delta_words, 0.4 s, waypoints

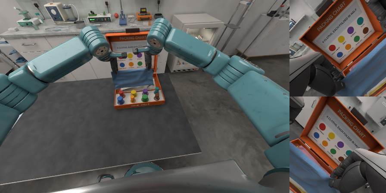R 19 324 467, 0 100 0, -14 0 99, 0, tips 15 32 124, 21 46 124, 3 44 124. L -161 334 437, 0 100 0, 15 0 -99, 0, tips 14 -37 123, 21 -47 125, 3 -46 125. Base. Head -8 52. Camera 522, 0 79 62, 100 0 0

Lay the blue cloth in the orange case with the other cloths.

R left 2 up 1 near 1 tipaway 1t503531487i497481490m502493496 L left 2 near 1 tipaway 0t505472487i497520489m502510494 B500476500
